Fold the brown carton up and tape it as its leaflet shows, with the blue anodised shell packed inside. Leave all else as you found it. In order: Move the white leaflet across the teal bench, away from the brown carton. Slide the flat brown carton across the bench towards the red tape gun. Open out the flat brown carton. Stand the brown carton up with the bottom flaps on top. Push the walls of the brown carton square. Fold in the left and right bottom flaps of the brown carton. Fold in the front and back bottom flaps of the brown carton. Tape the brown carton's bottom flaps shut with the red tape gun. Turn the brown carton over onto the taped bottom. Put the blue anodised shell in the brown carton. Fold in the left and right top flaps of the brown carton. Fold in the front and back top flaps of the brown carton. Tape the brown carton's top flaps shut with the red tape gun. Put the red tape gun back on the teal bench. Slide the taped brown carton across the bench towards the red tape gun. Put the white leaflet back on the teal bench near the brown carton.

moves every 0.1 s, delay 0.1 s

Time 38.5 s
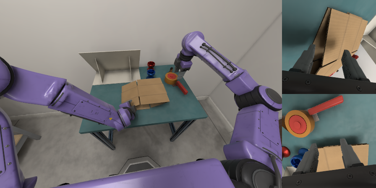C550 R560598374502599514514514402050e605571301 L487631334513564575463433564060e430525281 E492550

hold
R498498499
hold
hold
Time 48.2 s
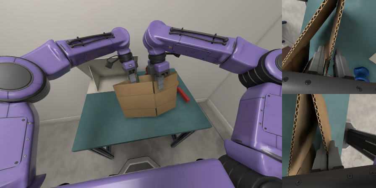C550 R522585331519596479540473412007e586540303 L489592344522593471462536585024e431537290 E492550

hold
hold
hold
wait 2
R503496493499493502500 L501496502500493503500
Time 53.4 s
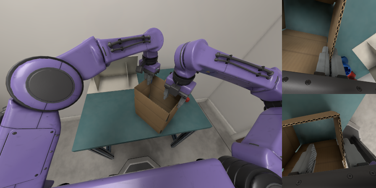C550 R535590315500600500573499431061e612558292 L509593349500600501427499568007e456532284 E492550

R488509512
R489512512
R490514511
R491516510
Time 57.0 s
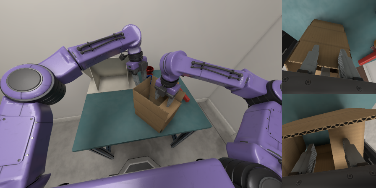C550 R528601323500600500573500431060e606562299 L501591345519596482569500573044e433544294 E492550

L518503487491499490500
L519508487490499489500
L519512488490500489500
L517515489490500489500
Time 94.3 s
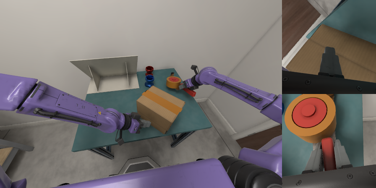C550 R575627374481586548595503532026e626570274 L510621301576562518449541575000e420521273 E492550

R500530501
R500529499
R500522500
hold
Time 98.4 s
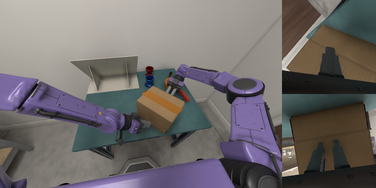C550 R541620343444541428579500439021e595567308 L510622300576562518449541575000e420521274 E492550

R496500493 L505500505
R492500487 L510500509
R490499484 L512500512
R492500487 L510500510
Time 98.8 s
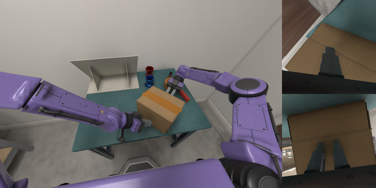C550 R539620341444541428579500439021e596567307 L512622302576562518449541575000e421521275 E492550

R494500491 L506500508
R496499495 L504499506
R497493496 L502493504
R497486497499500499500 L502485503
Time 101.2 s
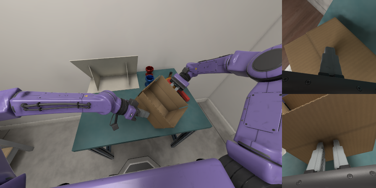C550 R535608337431542441431484570021e583536302 L508610307577563507459542581000e389551278 E492550

R496536497486500489500 L501535503501500499500
R496535497 L501533502
R497529497 L501527502
R497523497 L501521502
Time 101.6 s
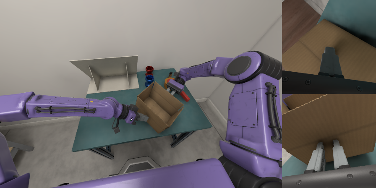C550 R535619337435541436430500571021e578542307 L507621307578562507459542581000e390554280 E492550

R497514497
R498507498 L500505501
R503503503 L495503496
R509501509 L489502490
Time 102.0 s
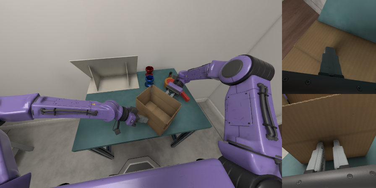C550 R535623337434540436430499572022e578546309 L507625307578562507459541582000e391555281 E492550

R509500510500500499500 L490501490
R506500506
hold
hold
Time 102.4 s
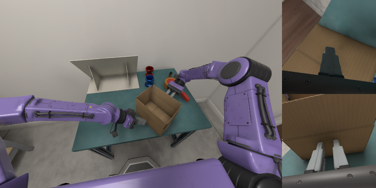C550 R538623340435541436430500571021e579548310 L504625305578562508459541581000e389554279 E492550

hold
R506492512506496500500 L494496495e491504493
R512486522512492500500 L489492491
R510486527523484500500 L485488490501502501500
R502493523531478499500 L485487492502504501500
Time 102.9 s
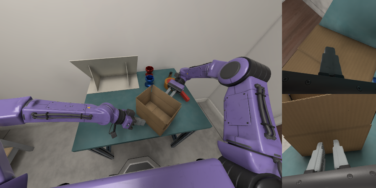C550 R539622343437545436427496569021e578548310 L503624303578562508459541581000e386555277 E492550

R496497520538473499500 L486487497503508503500
R494499519540472499500 L488488501504512505500
R494499519540472499500e475465484 L489488504505515506500
R495499520540472499500 L490488505506516506500
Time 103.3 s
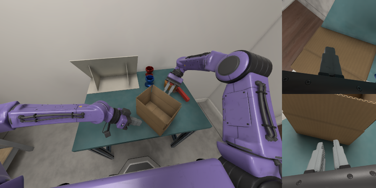C550 R540620351455570444412474539021e571541308 L498620302576564504464537586000e381558272 E492550

R495499520540472499500 L490488506506516506500
R494498520539470500540 L490488507506515506540
R493496520533466500540 L490488507506515506540
R492495520526461500540 L490489507506515506529
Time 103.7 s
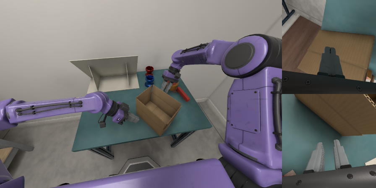C550 R537619358471591471406467493038e565529301 L494615304571570495479529593015e381559272 E492550

R491494520519457499532 L490489507506516506500
R490494520516454499500 L490489508506516506500
R491494518515454499500 L489488508506516506500
R492494516514453499500 L490488507506515506500
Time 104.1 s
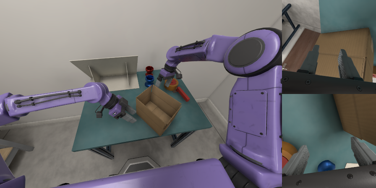C550 R534617365482597485423477441094e563527300 L490611306564576487495521598044e382558273 E492550

R492495515514454500500 L490488507506515506500
R492495515513453500500 L490488507506515506500
R491495516513454500500 L490489509506515506500
R490494516512453500500 L489489509506516506500e509496508
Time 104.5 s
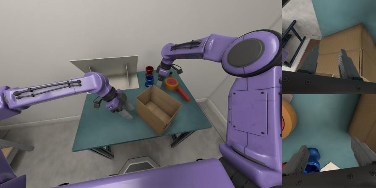C550 R532616370489599494468490406094e564528301 L487607309556581482512514598044e385555275 E492550

R489493518511453500500 L490489509506516506500
R489493518510453500500 L490488509506516506500
R489494518510453499500 L491489509506515506500
R490494517511453497500 L491489510507515506500
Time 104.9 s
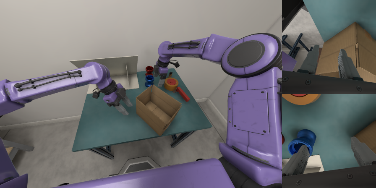C550 R528613376490600501524504403094e565531303 L483603312546586478530508595044e388553278 E492550

R491494517513454495500 L491489510507515506500
R491494517514454493500 L491489510506515506500
R491494517515455491500 L492489511506515506500
R491494517516455491500 L493489512506515506500
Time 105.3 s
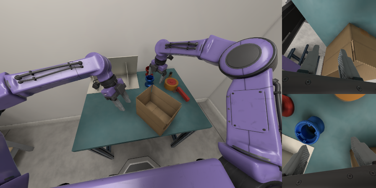C550 R524611383493599512577513438094e566534305 L480599316535591477549503587044e393549280 E492550

R490494518517456490500 L493489512506516506500
R489493519518456490500 L493489512506516506500
R488492521519457489500 L493489512507516506500
R488492520518459489500 L493489512507514506500e511495506
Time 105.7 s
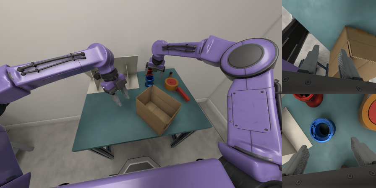C550 R521609390494596529599509489094e567535305 L477595320524595479565501576044e397546282 E492550

R491494514513471492500 L496493508505510504500
L498496504
hold
R500499500
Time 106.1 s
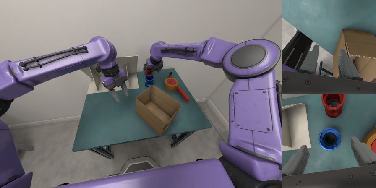C550 R518607394492592539598500521094e568535305 L476593323517597481573500569044e399546283 E492550

hold
R500502501
R499516509
R497532517
R497542519
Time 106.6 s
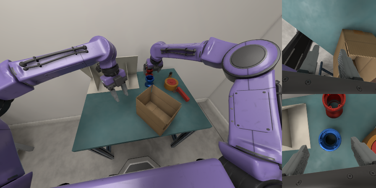C550 R518608395491591540598500521094e568536306 L476593323517597482573500569044e399546283 E492550

R497543517
R498539510
R499533504
R500522500
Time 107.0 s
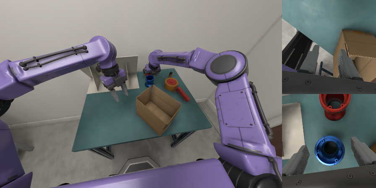C550 R517623401492592539598500521094e564545311 L476593323517597481573500569044e399546283 E492550

hold
hold
R500500500
hold
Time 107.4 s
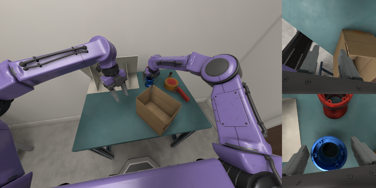C550 R517629401491591540598500521094e563548312 L476593323517597481573500569044e399546283 E492550

R500500500500500500460
R500500500500500500460
R500500500500500500460
R500500500500500500490
R500500500500500500490
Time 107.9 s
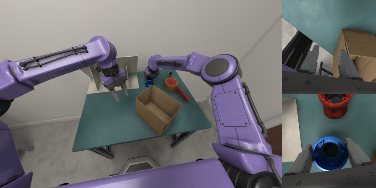C550 R517628401492591540598500521072e563548313 L476593323517597481573500569044e399546283 E492550

R500500500500500500490
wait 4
R501480489500497500500
R502459479500493500500
R503441470501490500500
R503436466500489500500
R502437465500489500500
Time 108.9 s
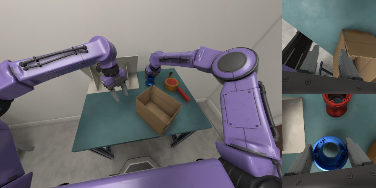C550 R518618395489591540596500527072e568540308 L476593323518597481573500569044e399546283 E492550

R501440464499489500500
R501445459499489500500e531477471
R500450452499489500500
R500458445500488500500
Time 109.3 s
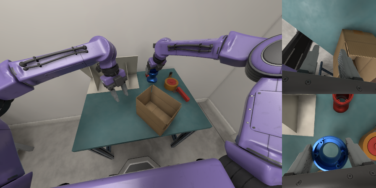C550 R518598383484591538592500539072e578529298 L476593323518597481573500569044e399546283 E492550

R499467439500488500500
R498476435500488500500
R497482433499489500500
R497485431499489500500e535504473
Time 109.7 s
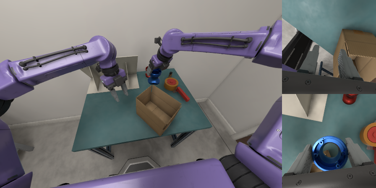C550 R518586363479591536586500552072e590523286 L476593323518597481573500569044e399546283 E492550

R497487431499489500500e539516481
R497489431499488500500e540526489
R498496435499488500500e535529494
R498516450500491500500e526526499
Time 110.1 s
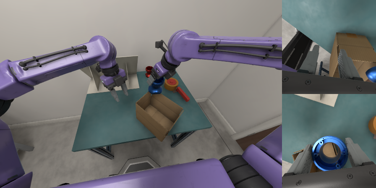C550 R517581340474591532578500562072e602526278 L476593323518597481573500569044e399546283 E492550

R498537467e515521505
R498554486
R498560498499499500500
R499562504
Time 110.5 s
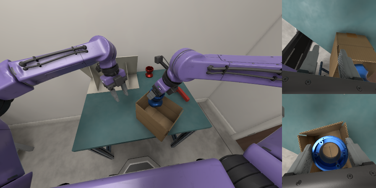C550 R516594326472591531573500568072e609535280 L476593323517597482573500569044e399546283 E492550

R499561505
R499557504
R499552503
R500543502
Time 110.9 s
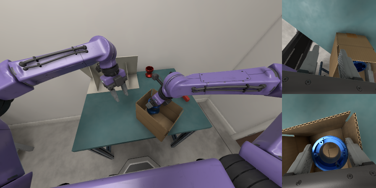C550 R516613328472591530573500569072e607538286 L476593323517597482573500569044e399546283 E492550

R500534501
R501520500
R500509500
hold
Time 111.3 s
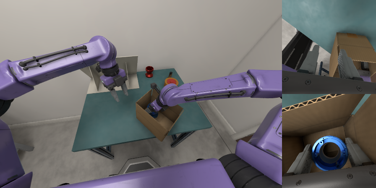C550 R515626329472591530573500569072e604541291 L476593323517597481573500569044e399546283 E492550

R500500500500500499516
hold
hold
hold
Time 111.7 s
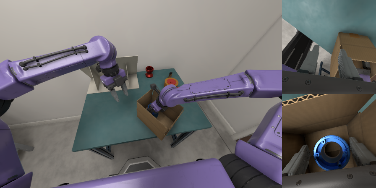C550 R515627329472591530573500569088e604541292 L476593323517597482573500569044e399546283 E492550

hold
hold
R498478498500500500492
R496456496
R495438495
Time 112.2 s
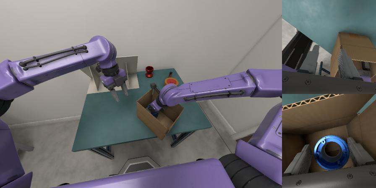C550 R515623328472591530573500569080e604540291 L476593323517597481573500569044e399546283 E492550

R496435494500501500480 L502500500
R501441492498507500500 L512501508
R509452488494517500500e505487478 L523503517
R519470482490532501500e507494483 L532503523
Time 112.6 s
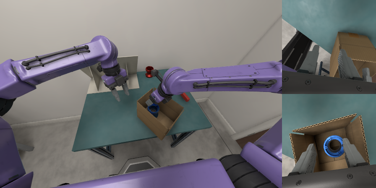C550 R515602326474592530576500565060e606533283 L478593324517597481573500569044e400546284 E492550

R528485477486545501500e510504490 L535504525
R533496474484553500500e511508494 L536503525
R534499472483556500500e513511495 L535504525
R534501471483556500500e513513495 L535504525
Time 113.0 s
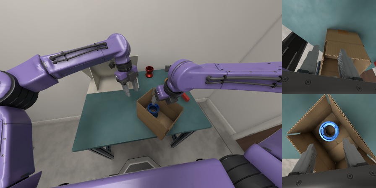C550 R524596318487596525598509518060e609533278 L489594333517597481573501569044e412546291 E492550

R534501470483556500500e515516494 L534506525
R533503470482556500500e517520495 L531513522
R530506472483554500500e517524496 L525522518
R522522479487541499500e515527502 L516532511
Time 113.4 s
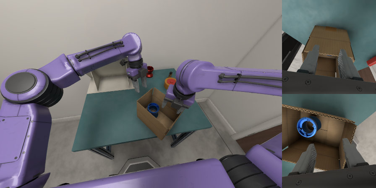C550 R535597308498599510588507452060e615539275 L501597341517597481573501569044e427549296 E492550

R512536488491526499500e509524506 L508536505
R501533498e500512511 L505528498
R493518506498505499500e493499512 L507514492
R489505510 L511502488498500497500
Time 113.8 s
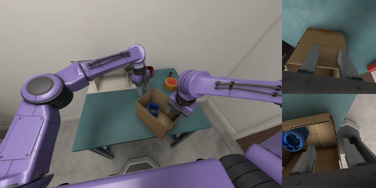C550 R539607304500600500569500427060e619547276 L504608342517597481573501569044e431555298 E492550

R488502511 L513499485494500495500
R488503512e487488511 L514500485491500492500
R488506514e487489511 L515504484490500491500
R488508514 L516508484489500490500
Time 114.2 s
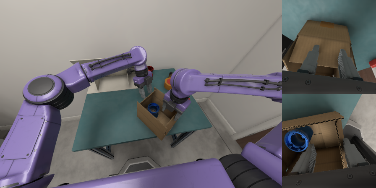C550 R535607309501600500568499427061e614544281 L509608338523594475572501569044e431556298 E492550

R489511513 L516512483489500490500
R491513512 L515515485489501489500
R492514510 L512516487489501489500
R494516509 L509515491490501490500
